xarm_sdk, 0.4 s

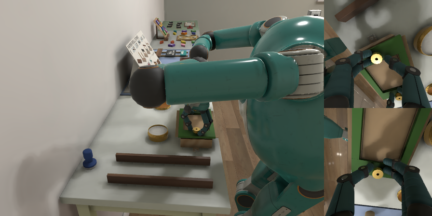R 324 -83 67, -1 5 -100, 89 45 2, 20, tips 0 -18 144, 12 20 146, -12 19 146. L 297 65 68, -1 0 -100, 96 -29 -1, 28, tips 0 23 146, 12 -22 146, -12 -22 146. Base. Camera 173 803 563, 29 -83 -48, -95 -31 -3
right.set_servo_cartesian([323.9, -82.8, 67.1, 179.1, -2.5, 116.9])
right.set_gripper_position(137)
right.move_thumb(0.0, -18.0, 144.0)
right.move_index(11.5, 19.6, 145.7)
right.move_middle(-11.5, 19.3, 145.7)
left.set_servo_cartesian([297.1, 65.4, 68.0, -179.3, 0.0, 72.9])
left.set_gripper_position(190)
left.move_thumb(0.0, 23.0, 145.5)
left.move_index(11.5, -22.2, 146.2)
left.move_middle(-11.5, -22.2, 146.1)
base.move(0.0, 0.0, 0.0)

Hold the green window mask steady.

right.set_servo_cartesian([322.6, -78.0, 67.2, 179.1, -2.7, 114.9])
right.set_gripper_position(212)
right.move_thumb(0.0, -26.7, 145.9)
right.move_index(11.5, 25.6, 146.7)
right.move_middle(-11.5, 25.6, 146.9)
left.set_servo_cartesian([296.8, 67.2, 67.6, -179.3, 0.2, 70.8])
left.set_gripper_position(234)
left.move_thumb(0.0, 28.1, 145.5)
left.move_index(11.5, -26.2, 147.2)
left.move_middle(-11.5, -26.2, 147.0)
base.move(-0.1, 1.0, 0.1)
